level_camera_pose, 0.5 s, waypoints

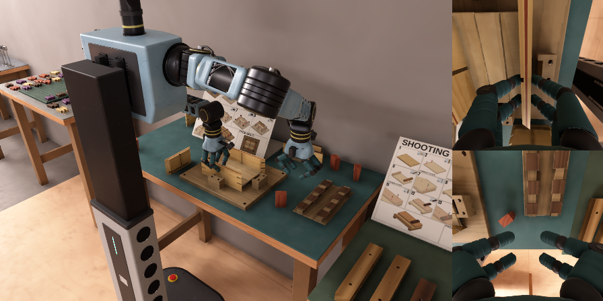R 201 631 947, 0 100 0, 76 0 -65, 32, tips 19 -24 109, 19 24 110, -19 24 109, -19 -25 109. L -63 703 1141, 3 100 2, -66 4 -75, 8, tips 19 10 131, 19 -14 131, -19 -14 131, -19 11 130. Base. Camera 781, -2 49 87, 100 4 0
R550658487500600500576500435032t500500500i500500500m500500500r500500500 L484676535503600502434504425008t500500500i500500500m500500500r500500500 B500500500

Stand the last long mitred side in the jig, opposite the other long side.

R550658487500600500576500435039t500495507i500505507m500505507r500495507 L485676535504600504434506425000t500486493i500524488m500522489r500479489
